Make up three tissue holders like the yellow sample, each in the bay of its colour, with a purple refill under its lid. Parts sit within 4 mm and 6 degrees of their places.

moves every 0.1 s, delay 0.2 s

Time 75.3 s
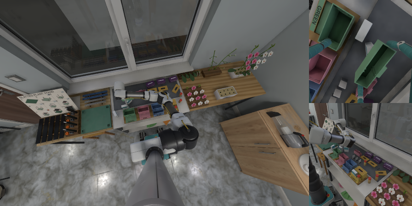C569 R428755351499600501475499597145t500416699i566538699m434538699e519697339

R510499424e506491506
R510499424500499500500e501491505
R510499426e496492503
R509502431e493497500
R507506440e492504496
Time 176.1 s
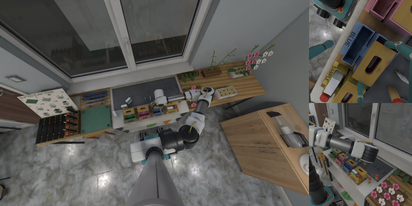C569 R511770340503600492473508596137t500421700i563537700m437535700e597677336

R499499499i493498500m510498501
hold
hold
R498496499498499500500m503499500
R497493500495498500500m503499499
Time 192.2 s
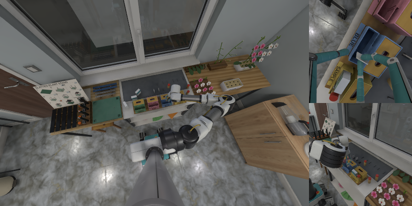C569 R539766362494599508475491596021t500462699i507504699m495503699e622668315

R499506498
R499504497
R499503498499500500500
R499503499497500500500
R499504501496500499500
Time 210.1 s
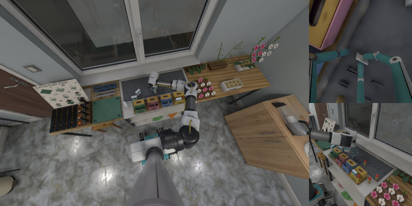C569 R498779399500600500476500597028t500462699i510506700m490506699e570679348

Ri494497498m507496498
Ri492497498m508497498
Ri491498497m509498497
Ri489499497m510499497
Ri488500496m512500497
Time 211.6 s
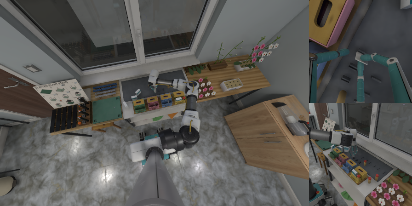C569 R497767397500600501477499597022t500462699i505503699m493504699e573674348

R464479445502501499500e495494503
R460490439502500499500e489502503
R459495437502500499500e486505503
R458497436502500500500e480507504
R459498435502501500500
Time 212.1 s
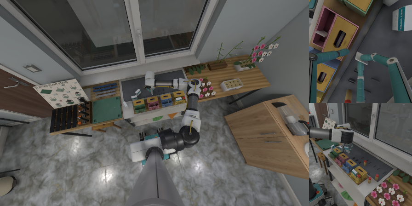C569 R484759378501600504477496597022t500462699i505503699m493504699e571671349

R458498435502501500500
R459498436502501500500
R461500439502501500500
R464503445502501500500
R472509457
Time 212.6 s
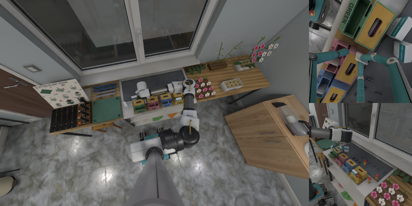C569 R471758357501600507478494597022t500462699i505503699m493504699e560675351

R480515469502500500500e479512499
R489518481
R494517490
R498512496
R499507498
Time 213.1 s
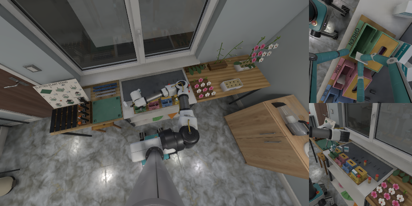C569 R463763344501600509479491597022t500462699i505503699m493504699e551680351

hold
hold
hold
hold
R499499499
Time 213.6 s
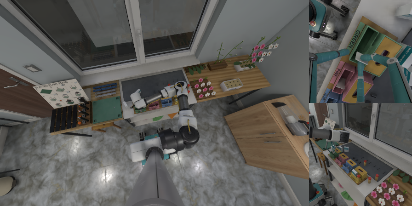C569 R462765343501600509479491597022t500462699i505503699m493504699e551681350

hold
R499501499500501501500
R500503499499502501500
R500505499498503502500
R500505499498504502500
R500506499
R499506499499502501500
R499505498
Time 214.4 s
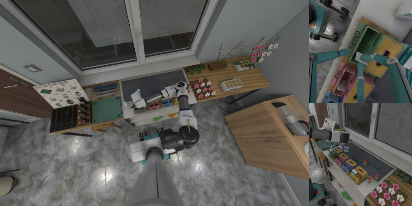C569 R462767343499600507482493598022t500462699i505503699m493504699e553682350

R500504497
R500503498498500499500
R499504499497500499500
R499505502496500499500
R498505502495500499500
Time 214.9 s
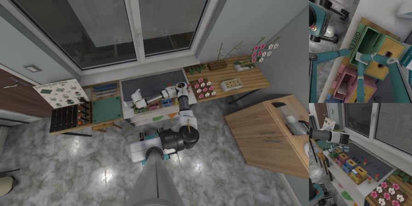C569 R462769343499600505483494598022t500462699i505503699m493504699e553683350

R498505503495500499500
R498505503495500499500
R498506502496500499500
R499506501
R500507500
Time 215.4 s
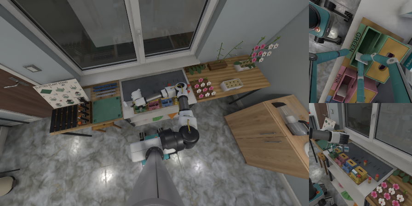C569 R462771343500600500483500599022t500462699i505503699m493504699e552684349

R500507499
R500507499
R499507499
R499506499
R499507499
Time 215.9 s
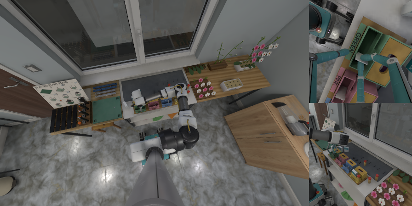C569 R462774344501600498483502599022t500462699i505503699m493504699e552686349

R500506499
R500507499
R500506499
R499507499
hold
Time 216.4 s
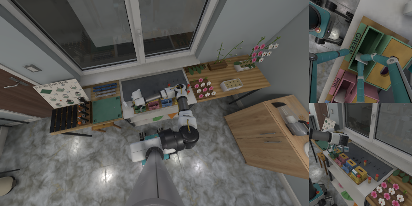C569 R462777344501600498483502599022t500462699i505503699m493504699e552687348

hold
hold
hold
Ri505503500m495503500
Ri504502499
Ri504502499m496502499
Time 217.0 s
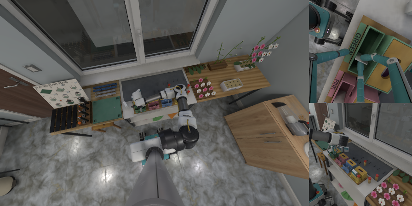C569 R462779344501600498483502599022t500462699i505503699m493504699e551688348

Ri505503500m497502500
R500499499i503502501m499500500
Rm500500501
Ri500500501
hold
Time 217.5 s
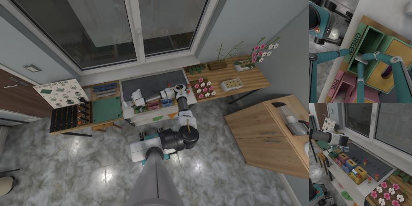C569 R462779344501600498483502599031t500462699i512507699m488507699e551688348

hold
hold
R499493499
R499487499e501491503
R499479499e502488504
R500476499e502485505
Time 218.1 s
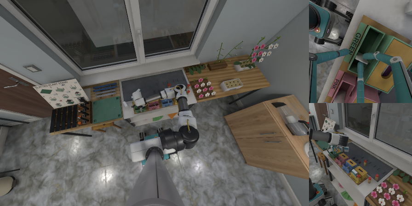C569 R462777344501600498483502599030t500462699i512507699m488507700e552687348

R500478499
R500483499
R499489499
R499494499
hold
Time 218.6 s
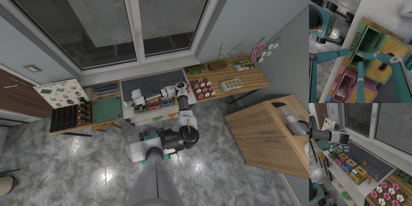C569 R462771344501600498483502599030t500462699i512507699m488507700e552683350

hold
hold
R494494507500499500500t500509500i513507500m487508500
R487489516500498500500t500506500i516509500m484509500
R477484531501497500500
R469482542501496500500
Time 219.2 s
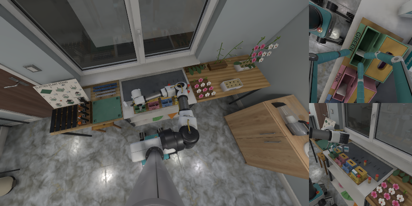C569 R460768346501600498482502598045t500469699i524514699m476514700e551682350

R463482551501495500500
R460483556501495500500e458484503
R460485556501495501500e456485501
R462489553502495501500
R469496541
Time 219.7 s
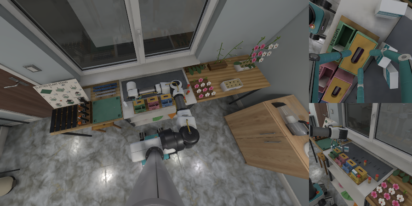C569 R447763366501600498476502597050t500468699i528516699m473516700e537677351

R478501530502496501500
R487503517
hold
hold
R499500500
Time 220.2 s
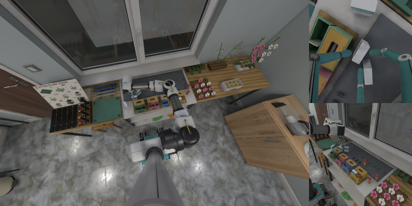C569 R440763376500600500472500596050t500468699i528516699m473516700e527676350

hold
hold
R499507499
R499514499
R500519499
R500519499500501500500
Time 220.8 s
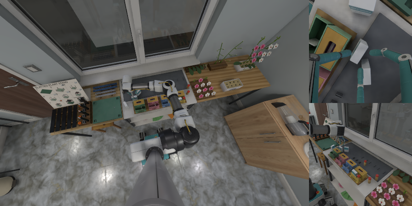C569 R440766376500600500472500596050t500468699i528516699m473516700e527677349

R500517499
R499514499
hold
hold
R499501498
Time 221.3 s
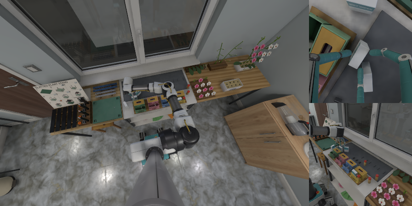C569 R440771376500600500473500596050t500468699i528516699m473516700e526681348

hold
hold
hold
Rt500504500i496498500m505497500
hold
Rt500504500i496498500
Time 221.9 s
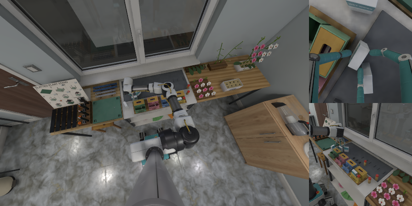C569 R440772376500600500473500596049t500469699i527515699m473515700e526681348

Rt500504500i496497500m505497500
Rt500504500i496497500
Rt500504500i496498500
Rt500504500i496498500
Rt500505500i495497500m503498499
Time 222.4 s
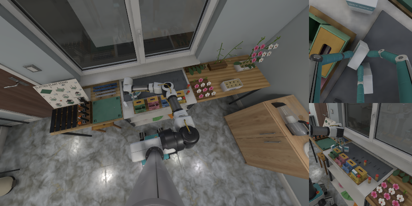C569 R440772376500600500473500596036t500475700i521512700m480512700e526681348

Rt500505500m503497499
Rt500506499i496495499m504496499
Rt500507498m504495498
Ri499494498m504494498
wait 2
R500489499
R500477498
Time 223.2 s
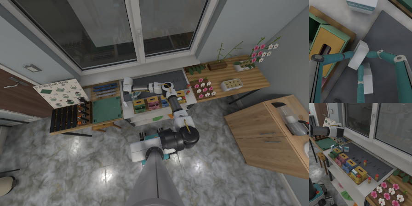C569 R440772376500600500473500596033t500476700i520511699m482511699e526681348

R500458497500501500500e505477508
R502445492
R506438481500502500500
R511443467
R518461451
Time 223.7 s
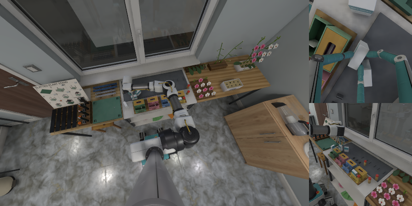C569 R440760375500600500473500596033t500476700i520511699m482511699e529673351

R522480439499501500500e532494505
R525497432499502500500
R524505433
R520513445499502500500
R514518459
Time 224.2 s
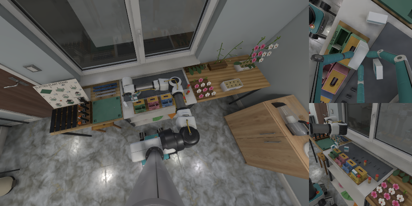C569 R447749356499600500475500597033t500476700i520511699m482511699e541671353

R508522475
R504520487
R501514494
hold
R499503499
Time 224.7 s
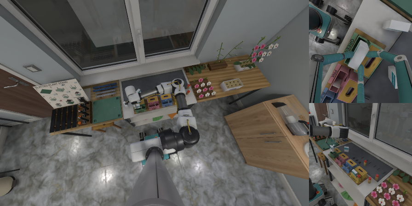C569 R452756343499600499477500597033t500476700i520511699m482511699e544676352

hold
hold
hold
R499502499499501499500
R499506499498501499500
R499512499
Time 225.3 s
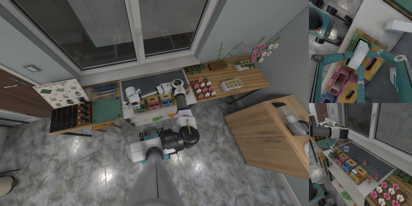C569 R452757343499600499477501597033t500476700i520511699m482511699e544677352

R499517499
R499520499
R499521498
R499521498
R499521498
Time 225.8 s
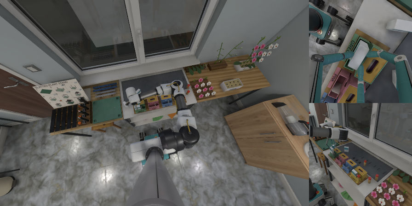C569 R452763343500600497478503597033t500476700i520511699m482511699e543680351

R500519498e499507497
R500514499
R499508499
hold
hold
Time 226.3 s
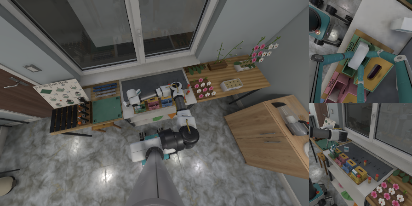C569 R452771343500600497478503597033t500476700i520511699m482511699e542683350

hold
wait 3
Rt500496500i504503500m496502500
Rt500496499
Ri504502500m497502499
Rt500496500i503502500m496502500
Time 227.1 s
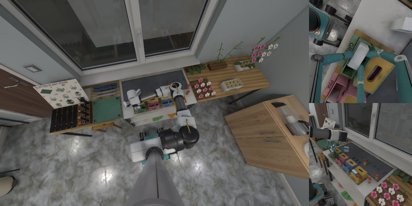C569 R452771343500600497478503597036t500473700i521512699m480512699e542684350

Rt500498500
Rt500499500m497501501
Rt500501500
hold
Rt500501500
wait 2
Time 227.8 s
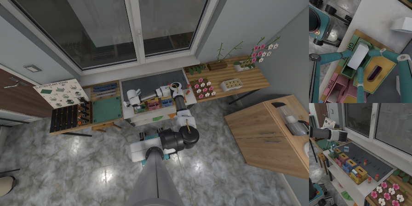C569 R452771343500600497478503597045t500471699i525515699m475515699e542683350

R498493499t500494500i505503500m495503500
R496488499500502500500t500489500i510506500m490506500
R490485500500506500500t500484500i514508500m486508500
R484487501500511499500t500485500i513508500m486508500
R477490503501516499500i509505500m491505500
R472492504501521499500
R469494504501524499500
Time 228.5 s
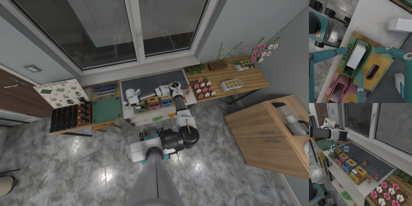C569 R448767344500600497486503599084t500451699i542524699m458524699e539682350

R467495504501525500500
R466495504501525500500
R466496505501525500500
R465496505501525500500e467500493
R465496505501526500500
